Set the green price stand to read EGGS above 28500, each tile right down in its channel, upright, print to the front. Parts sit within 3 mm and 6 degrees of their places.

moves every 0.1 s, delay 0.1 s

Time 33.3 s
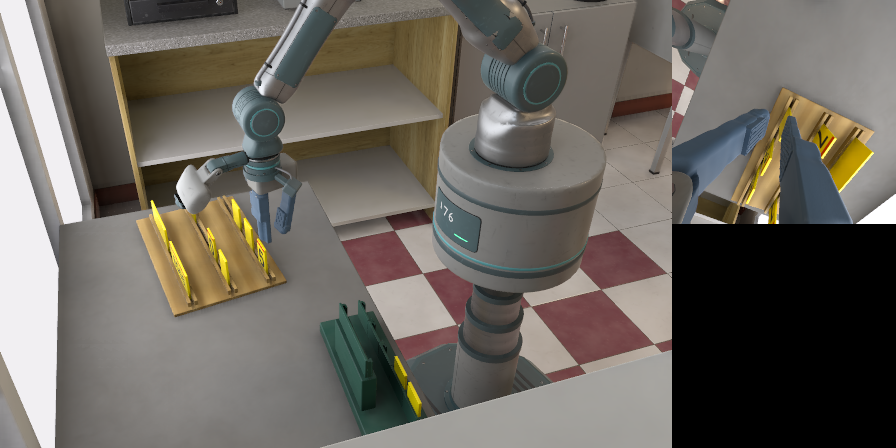C535 R462690511500600499413500451020e524557535

R491499502501507501500
R498499500
R500498500
hold
hold
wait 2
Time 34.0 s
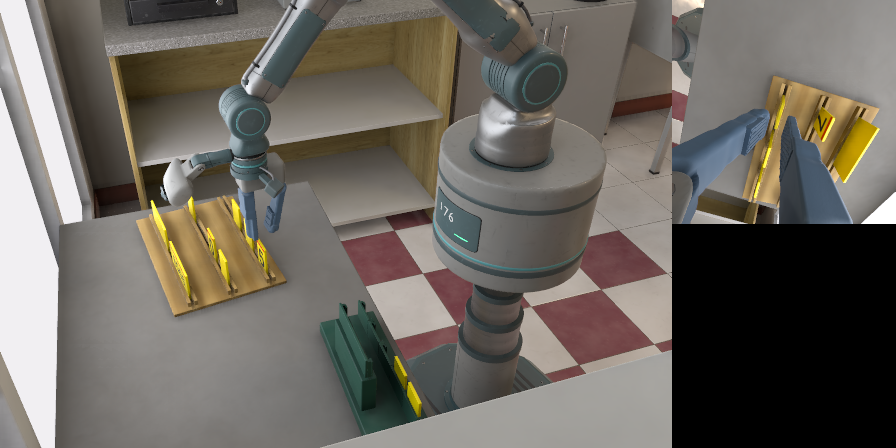C535 R459690511499600500410499457020e523558535

R502499499
hold
hold
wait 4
R501502499
R500506499
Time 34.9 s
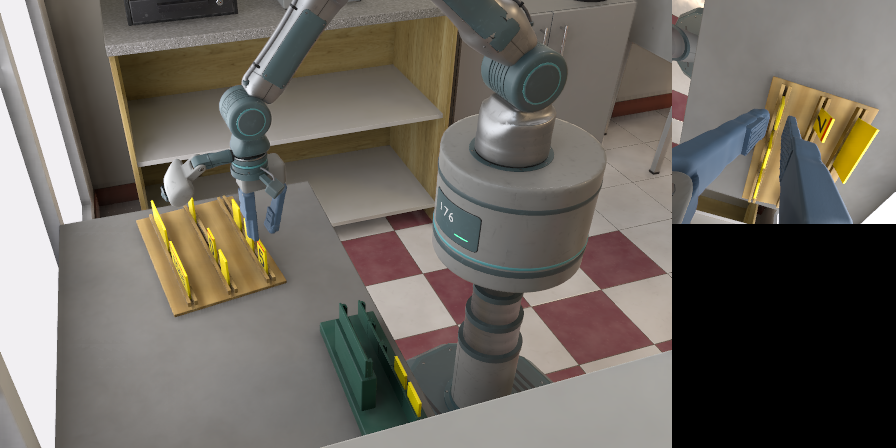C535 R459691511499600500410499456020e522558535

R500513499
R501518500
R504522502
R505521502
R505516503
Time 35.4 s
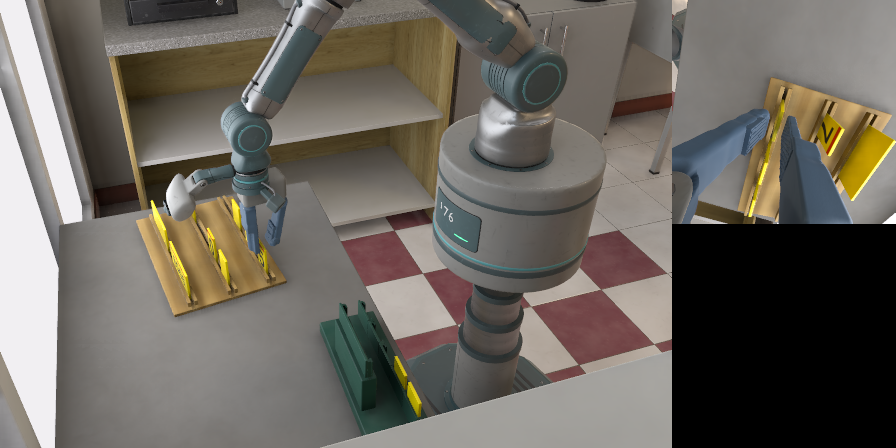C535 R460700511499600500410500456020e518563533

R504509502
R503503501
hold
R501499500
R501499500500500500480
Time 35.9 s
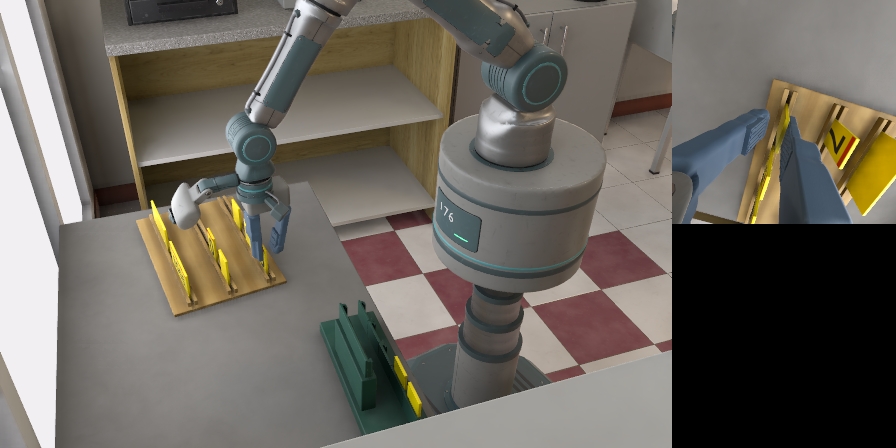C535 R461703511499600500410499456020e517564533

hold
hold
hold
hold
hold
hold
